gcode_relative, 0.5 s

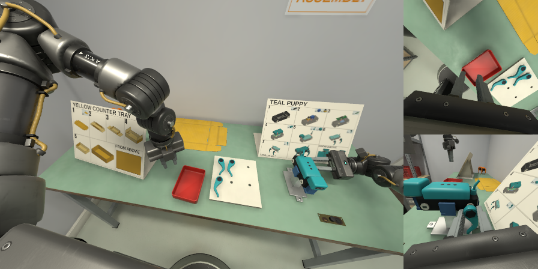R 590 -362 97, -2 98 -18, 96 7 27, 28. L 402 197 183, 6 2 -100, 63 -78 2, 25. Base. Camera 132 13 606, 71 17 -68, 23 -97 0

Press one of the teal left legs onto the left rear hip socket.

T1 G91 G1 X0.5 Y-22.7 Z-0.8 A0.0 B0.0 C0.0 S18.8
T2 G91 G1 X0.7 Y-1.3 Z-0.2
M100 (base) 0.0 0.0 0.1
